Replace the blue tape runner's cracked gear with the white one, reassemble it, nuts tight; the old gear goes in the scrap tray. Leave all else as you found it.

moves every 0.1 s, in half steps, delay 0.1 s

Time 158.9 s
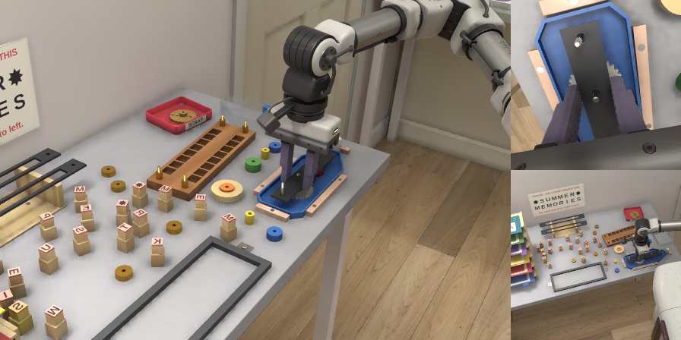C532 R524648472500600500414500551030e594588530

hold
hold
hold
hold
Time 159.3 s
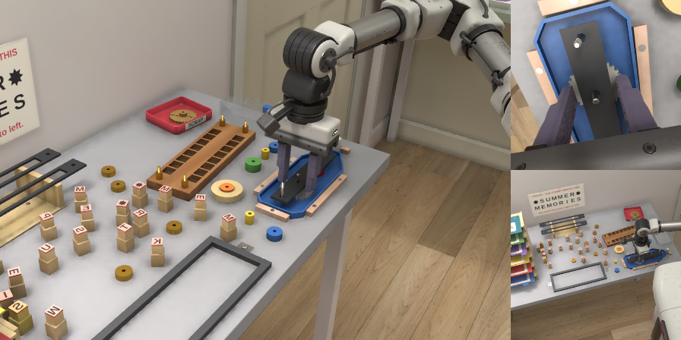C532 R524648472500600500414500551041e594588530

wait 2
R500486500
R500472500
R500458500
R497452501
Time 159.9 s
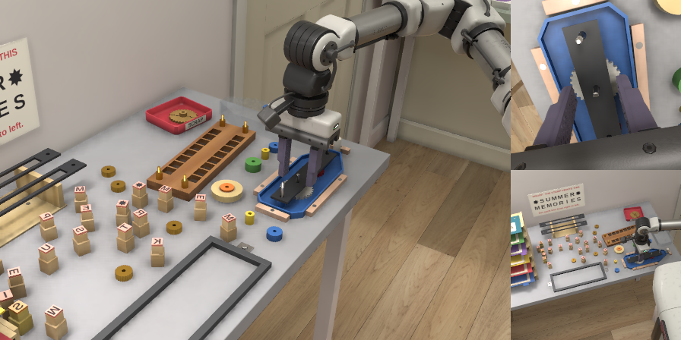C532 R524643472500600500414500551041e594586529

R483452515
R466460532
R442476555
R428494569
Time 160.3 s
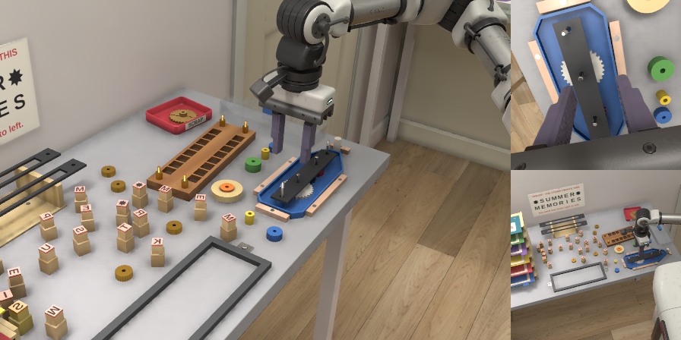C532 R517635478500600500414500551041e593583528

R430520569
R443540557
R465550534
R484544513
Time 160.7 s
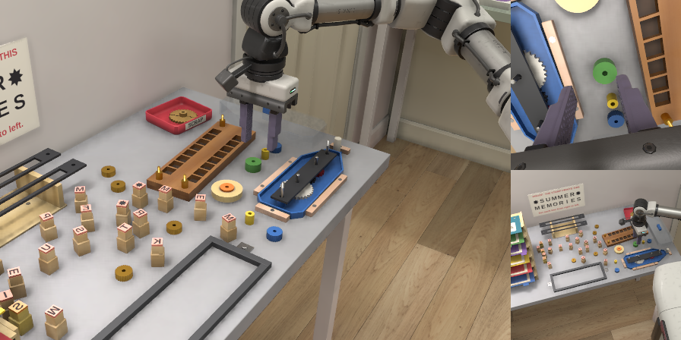C532 R506641489500600499414501551041e587588528

R497528503
R500510500
hold
hold
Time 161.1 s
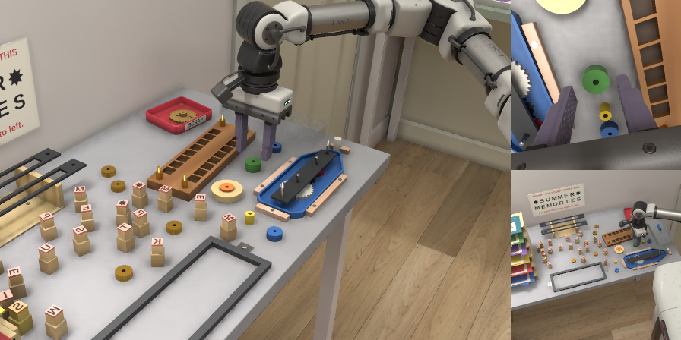C532 R505645490500600500414500551041e587590528

R500516500
R500532500
R500534500
R500524500
R500514500
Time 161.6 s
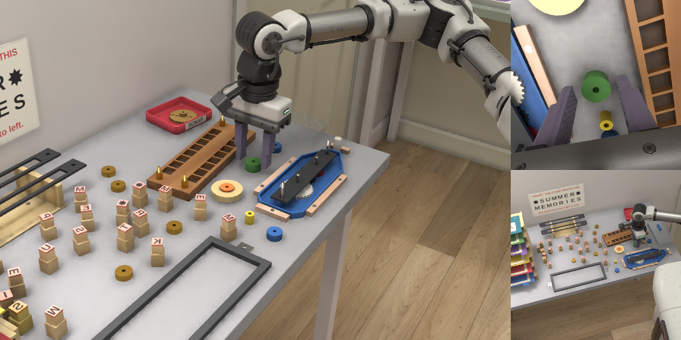C532 R505650490500600500414500551041e587592529

hold
hold
R500498500500498500482
hold
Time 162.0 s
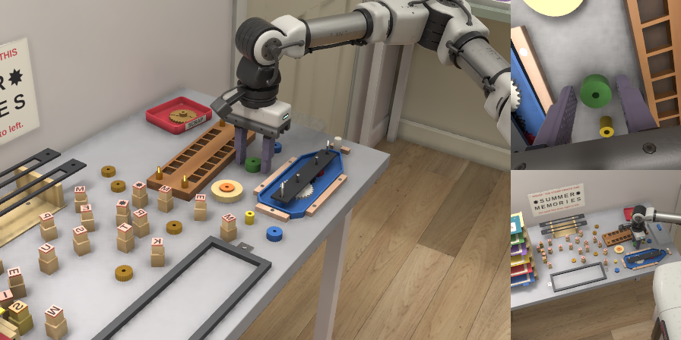C532 R505651490500600500414500551041e587593529

hold
hold
hold
hold
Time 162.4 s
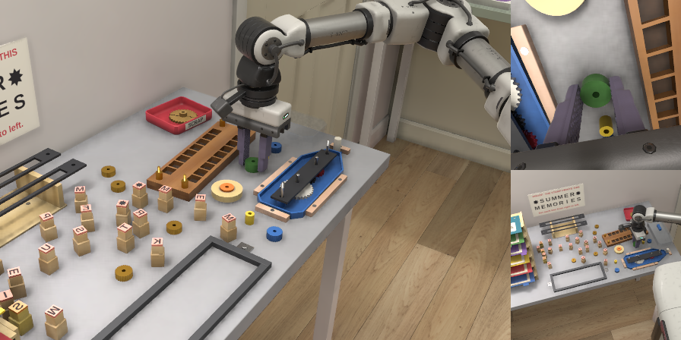C532 R505651490500600500413500550028e587593529

R500500500500502500493
R500500500500500500504
hold
hold
hold
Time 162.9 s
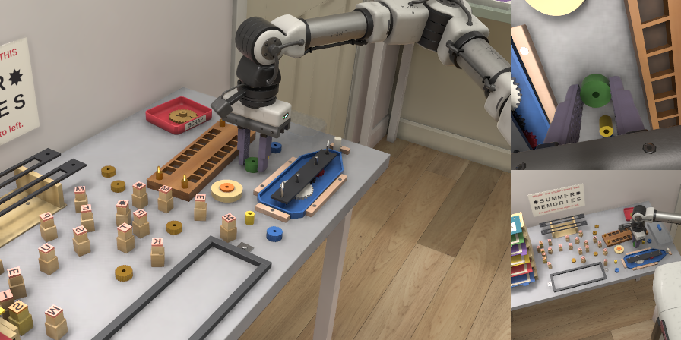C532 R505651490500600500413500550028e587593529

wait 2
R500484500
R500468500
R500450500
R503442499
R511438498
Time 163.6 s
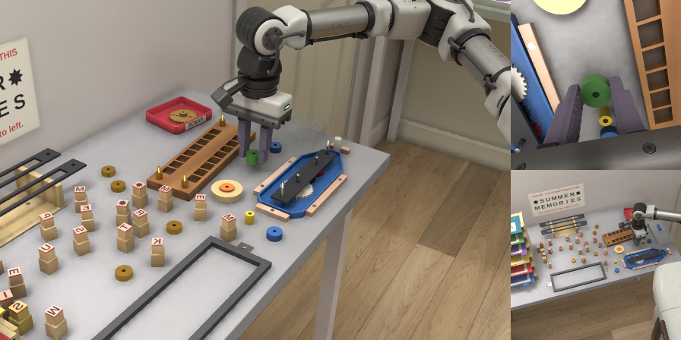C532 R505642490500600500413500550028e587588528

R529442498
R555456496
R581472495
R597490493
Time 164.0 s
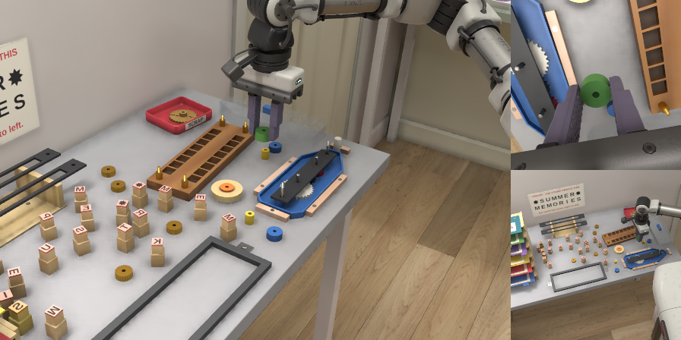C532 R513634489500600500413500550028e596584529

R597504493
R578520492
R553530495
R527536497501500498500
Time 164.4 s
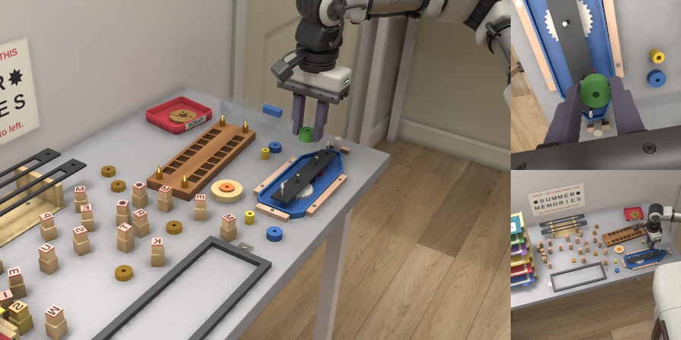C532 R531636488500600500413500550028e611585531

R509534499
R500522500
R500508500
hold
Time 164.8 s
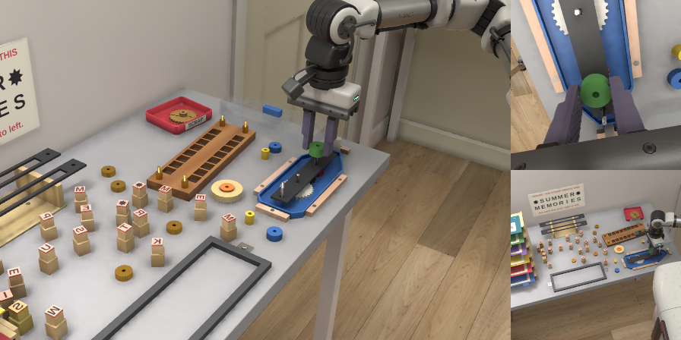C532 R533641488500600500413500550028e611587532

hold
hold
R500504500
R500506500
R501508498
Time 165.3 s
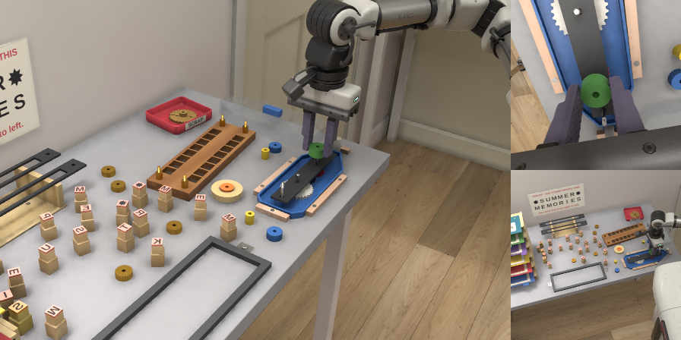C532 R533641487500600500413500550028e611587532

R500510500
R500512500
R500512500
R500510500
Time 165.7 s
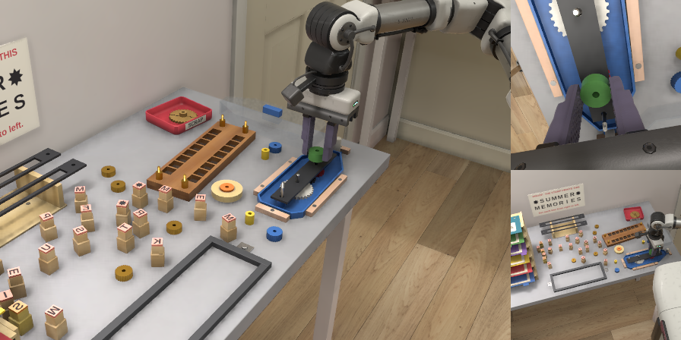C532 R533644487500600500413500550028e611588532

R500510500
R500512500
R500512500500500500511
hold
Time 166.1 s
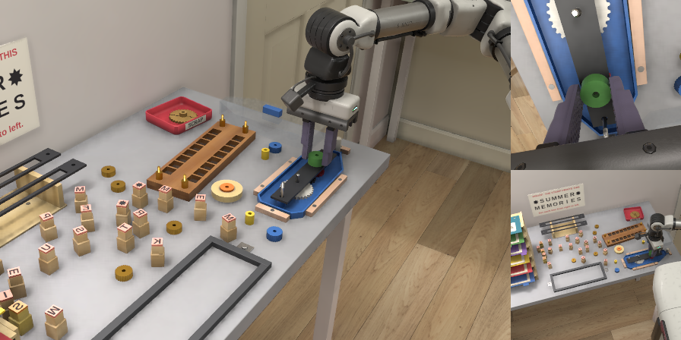C532 R533646487500600500413500550028e611589532

hold
hold
hold
hold
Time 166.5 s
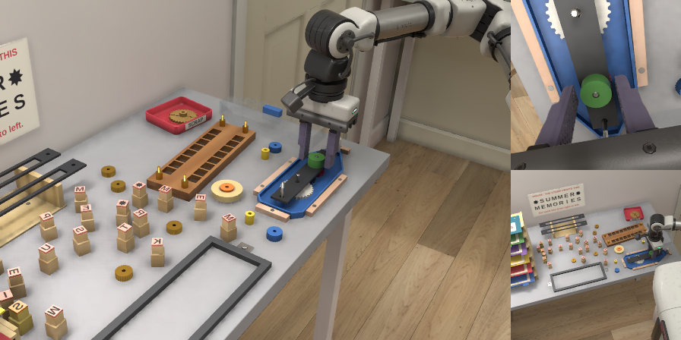C532 R533646487500600500413500550039e611589532

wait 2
R500492500
R500482500
R500470500
R497462501500500500487
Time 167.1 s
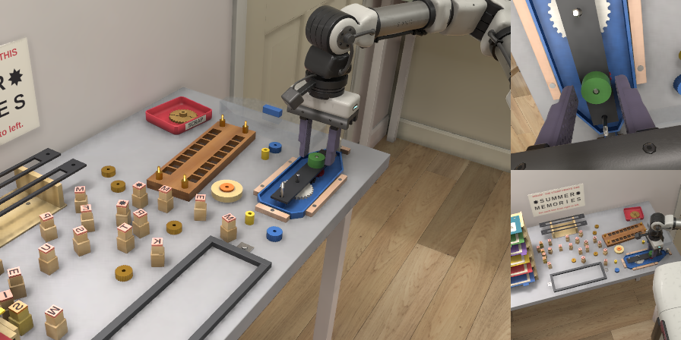C532 R533643487500600500413500550039e611588532

R481458510
R462462522
R432476536
R413492548
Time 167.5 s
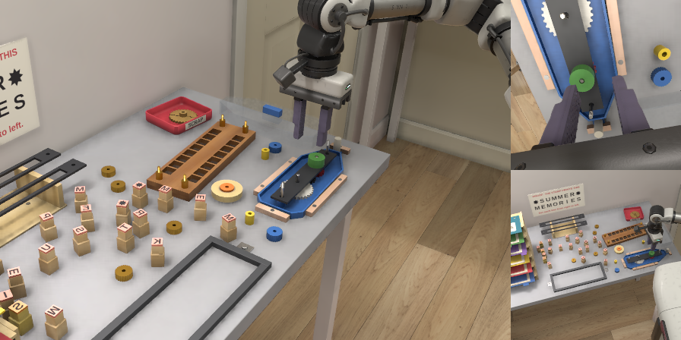C532 R523635493501600500413500550026e606585531

R413518548
R429538539
R459548523
R483542511
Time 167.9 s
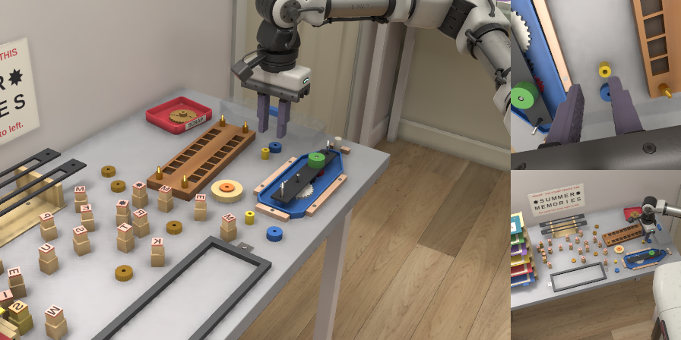C532 R511641499501600500413501550026e596589530

R497526503
hold
hold
hold
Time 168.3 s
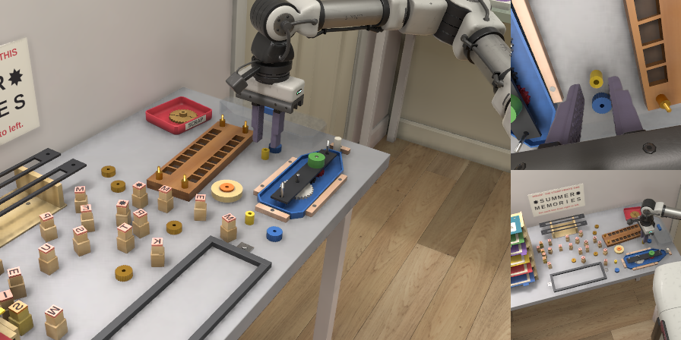C532 R511644499500600500413500550026e595590531

R500516500
R499532502
R500536500500502500500
R500526500
R498514499
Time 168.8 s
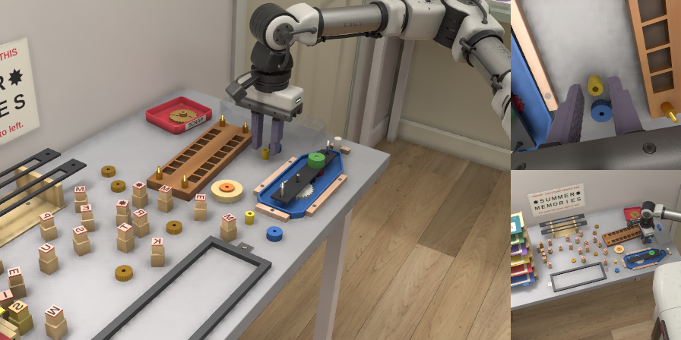C532 R511650500500600500414500551026e595593531

hold
hold
R502500501500500500483
hold
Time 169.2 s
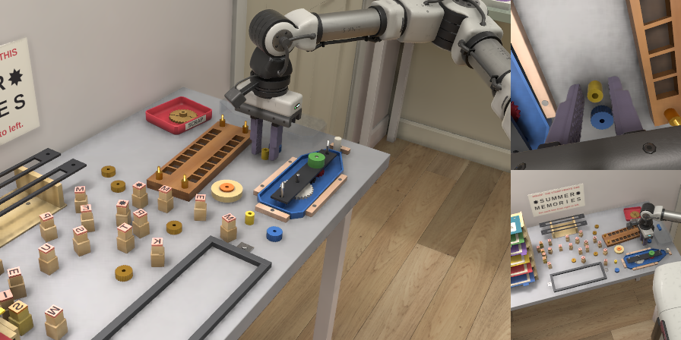C532 R510651500500600500414500551026e595593531

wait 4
R500500500500500500495
hold
hold
R500484500
R500468500
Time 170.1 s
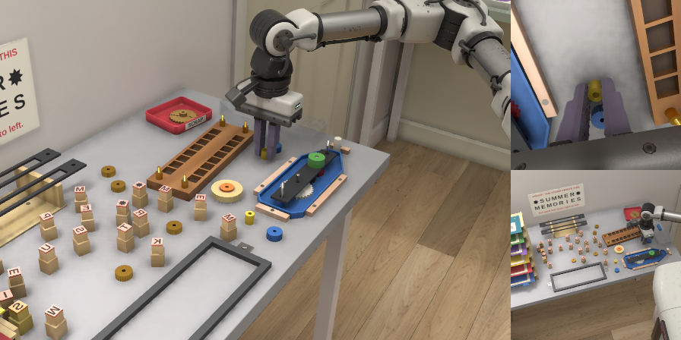C532 R511651500500600500414500551014e595593531

R500450500
R503442499
R514436497e511478498
R532438495e528478500
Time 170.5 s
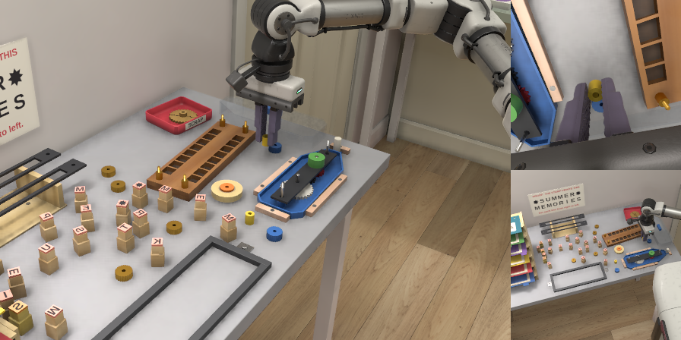C532 R511641500500600500414500551014e596588530

R564452495
R593472493
R606492492
R602508492
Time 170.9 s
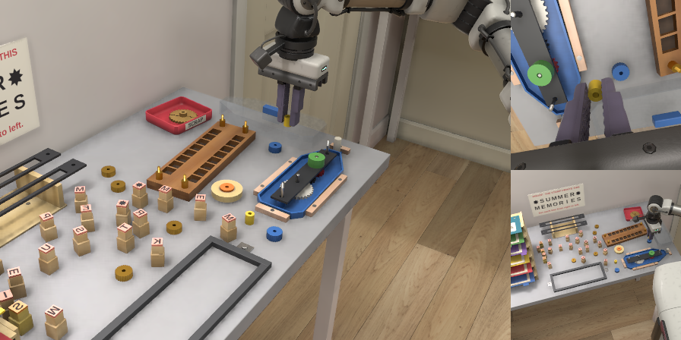C532 R525632498500600501414499551014e611585531

R573522494
R542526497
R516520498
hold
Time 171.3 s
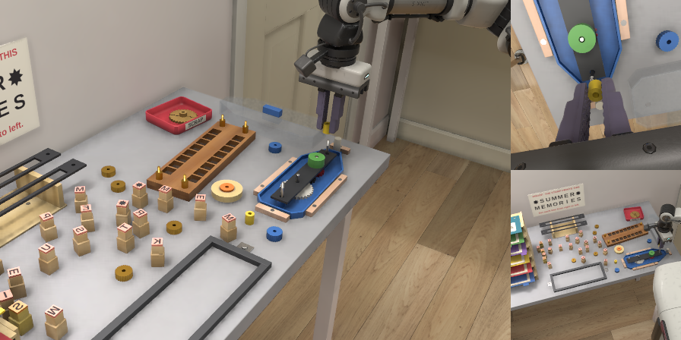C532 R538636497500600500414500551014e621588532

hold
hold
R500502500
R500508500
R500512500
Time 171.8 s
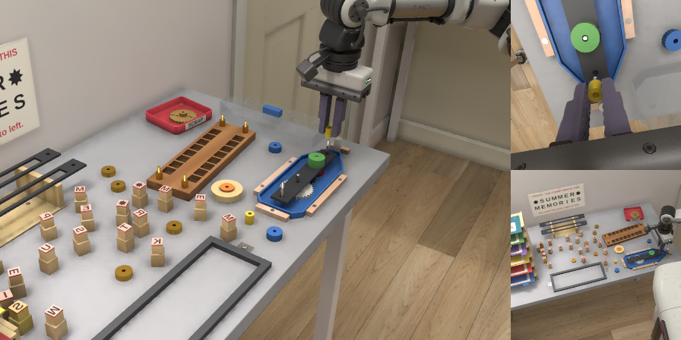C532 R538637497500600500414500551014e621588532

R499512502
R499510502
R500510500
R500510500
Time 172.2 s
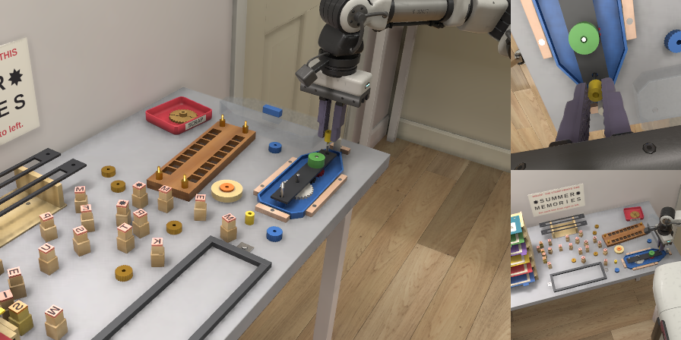C532 R538639497500600500414500551014e621589532

R500510500
R500512500
R500512500
R500512500
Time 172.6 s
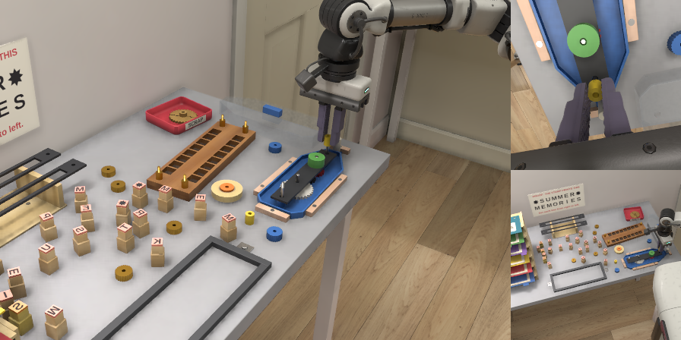C532 R538642497500600500414500551014e621590532

R500510500
R500510500
R500512500
R500512500
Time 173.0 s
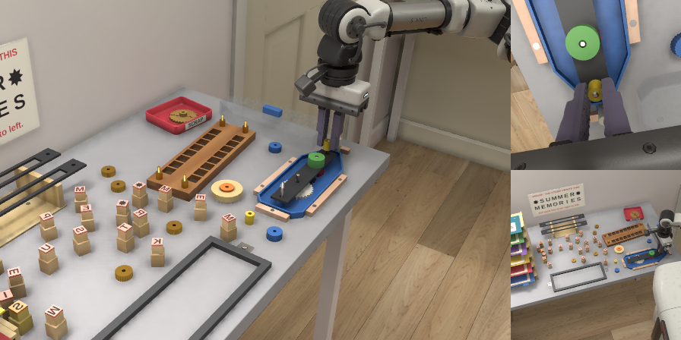C532 R538644497500600500414500551014e621591533

R500512500
R500510500500500500511
hold
hold
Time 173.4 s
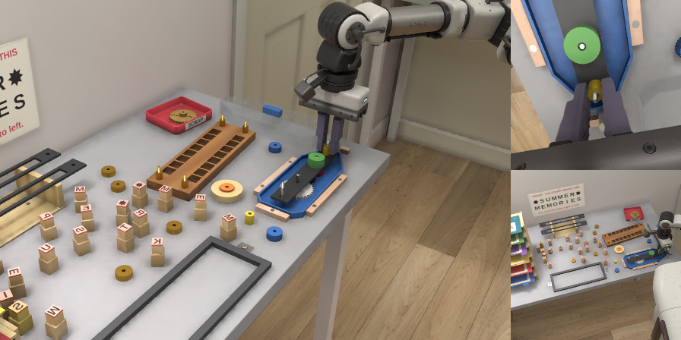C532 R538646497500600500414500551014e621592533

hold
hold
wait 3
R500492500
R500482500
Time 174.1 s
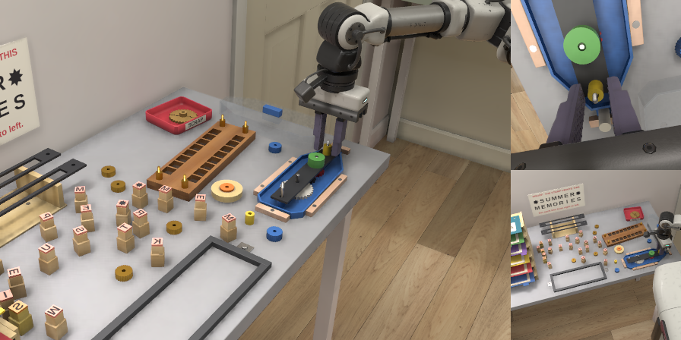C532 R538645497500600500414500551025e621592533

R500468500
R497462497500500500511
R482460486
R459464473
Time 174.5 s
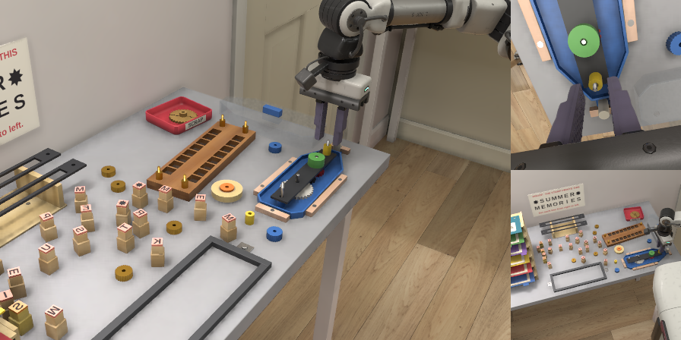C532 R537638496500600500414500551025e620588532

R432474454
R412486440
R399496433
R398500432
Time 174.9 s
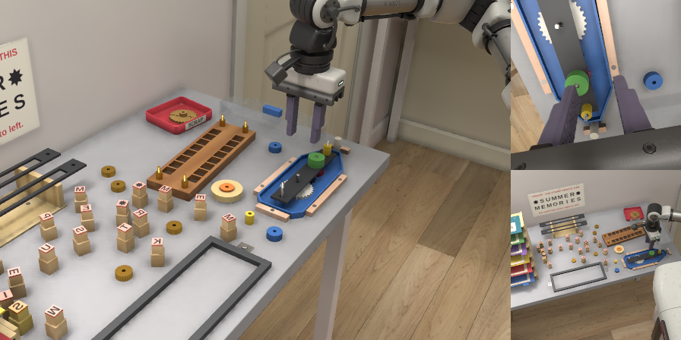C532 R518635484501600500414500551036e599584529

R399502433499500502500
R401506434
R410522439
R423538449
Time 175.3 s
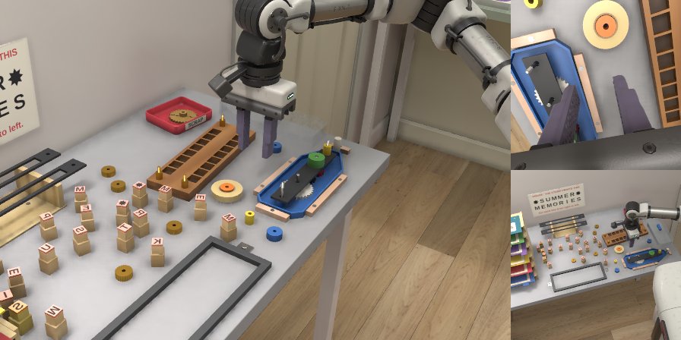C532 R501636472501600500414500551036e576583522

R452546469
R479542488
R494526498
hold
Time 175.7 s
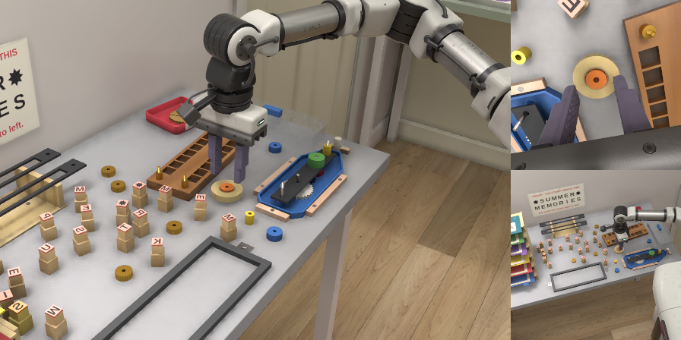C532 R494644468500600500414500551036e569586519

hold
hold
R501514503
R499526502
R500528500
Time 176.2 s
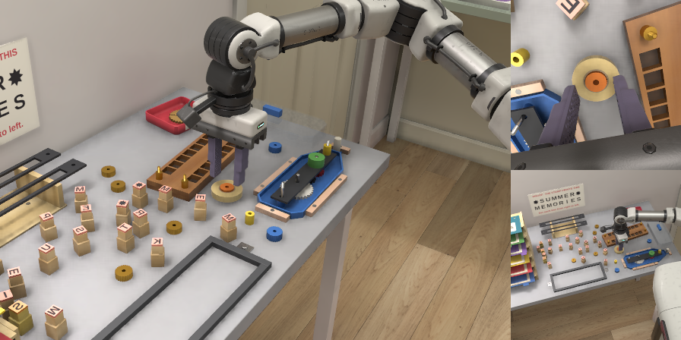C532 R494647468500600500414500551036e569588520

R501520498
hold
hold
R500504500500500500483
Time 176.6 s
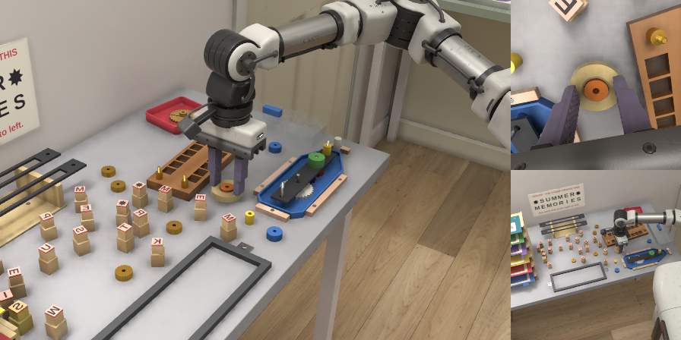C532 R494649468500600500414500551036e569589520

hold
hold
hold
hold
hold
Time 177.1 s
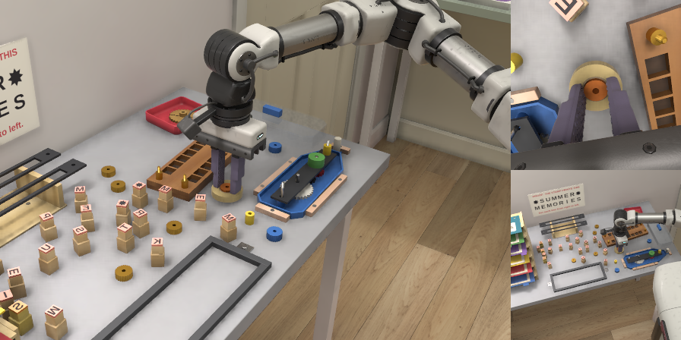C532 R494649468500600500414500551022e569589520

hold
R499504502500500500494
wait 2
R500488500
R500470500
R500450500
R503440499
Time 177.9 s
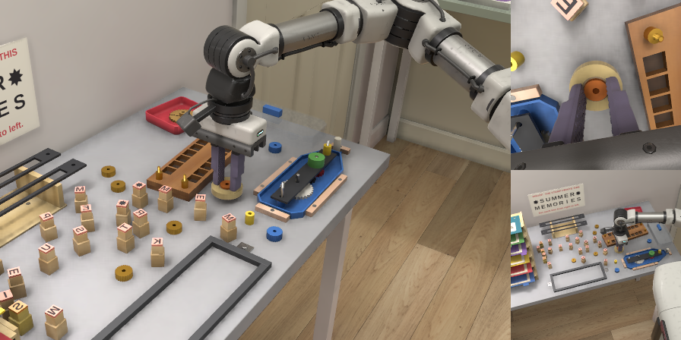C532 R494645468500600500414500551022e569586519

R514438503
R533440504
R561454509
R586472512
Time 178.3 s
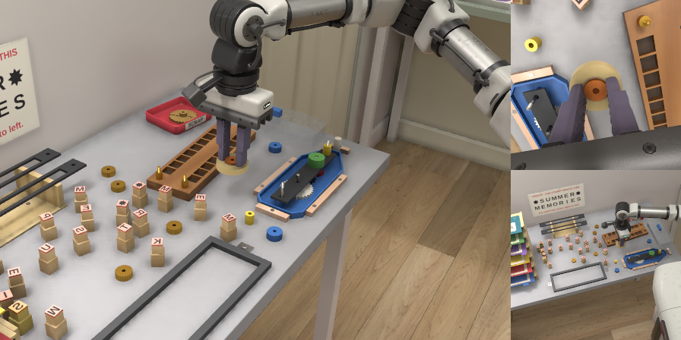C532 R499633469500600500414500551022e575580520

R601490516
R602504514
R584520511
R557530507
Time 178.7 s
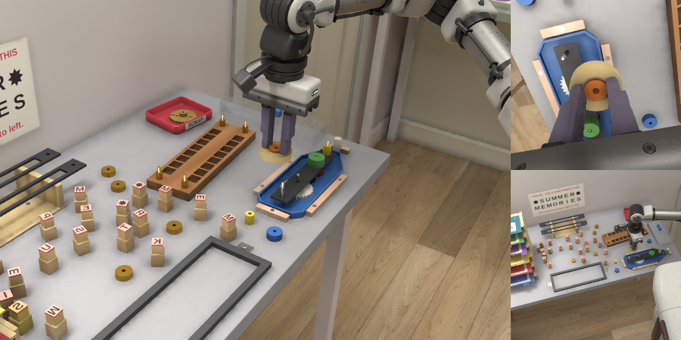C532 R519632471499600500414499551022e592580527

R528536505
R510534502
R502522501
R500508500500498500500
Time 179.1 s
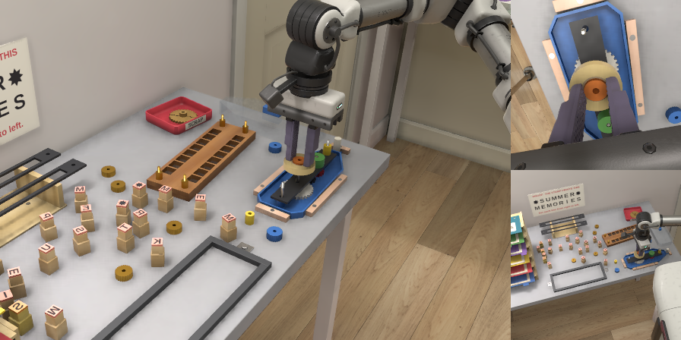C532 R524638472500600500414500551022e595583528

hold
hold
hold
R499502502
R499506502
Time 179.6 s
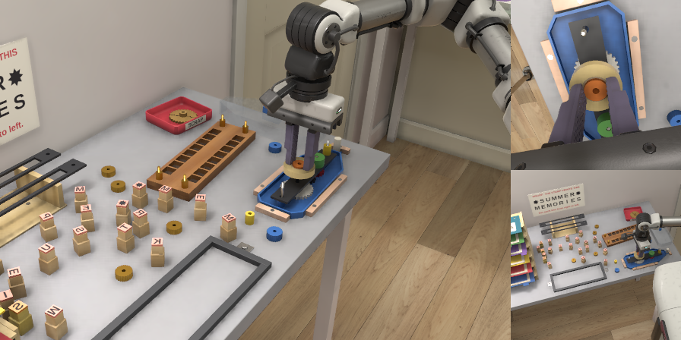C532 R524639472500600500413500550022e595583528

R499508502
R500510500
R500510500
R500510500
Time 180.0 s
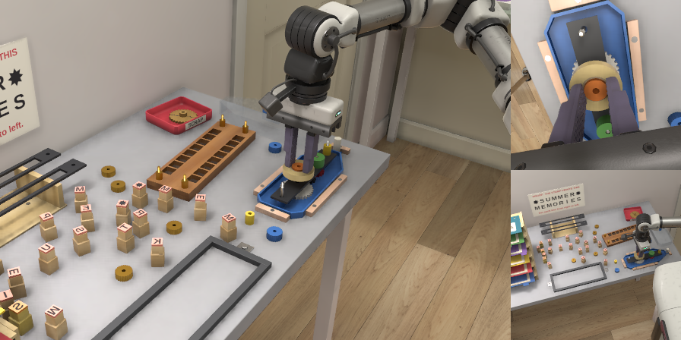C532 R524641472500600500413500550022e595584529

R500510500
R500512500
R500512500
R500512500500500500511
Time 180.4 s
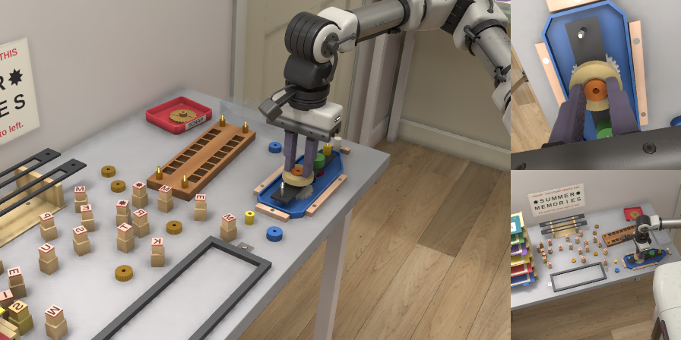C532 R524643472500600500413500550022e595585529

hold
hold
hold
hold
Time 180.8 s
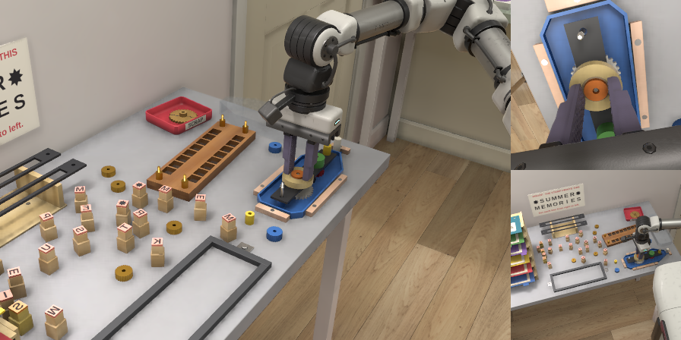C532 R524644472500600500413500550033e595585529

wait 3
R500484500
R499466497500500500494
R488458487
R475464471
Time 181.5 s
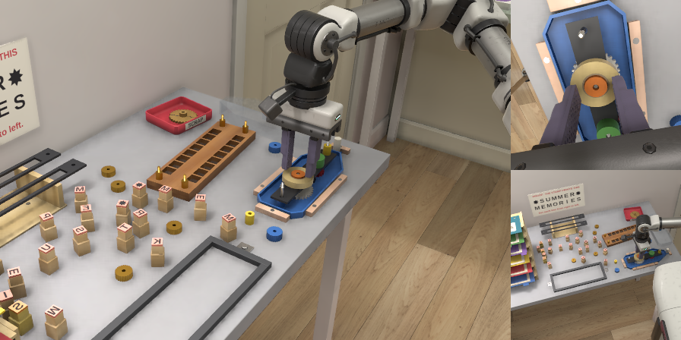C532 R523638472500600500413500550033e594583528

R456474448
R441486430
R434498421
R435510425
